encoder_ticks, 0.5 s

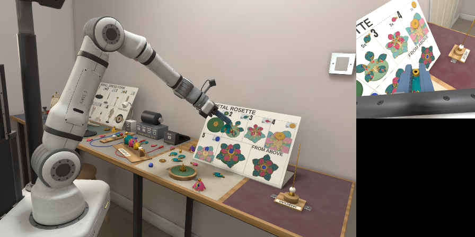R joints -40 17 106 -79 33 -78, 617 309 237, 83 -1 -55, -1 -100 -1, 12. Torso joints 352. Base. Camera 385 -696 475, 3 97 -23, 100 -2 5
1594,2243,3258,1153,2429,1164,12,352,0,0,2048

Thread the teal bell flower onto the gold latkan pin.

1723,2260,3180,1236,2434,1050,8,352,0,0,2048
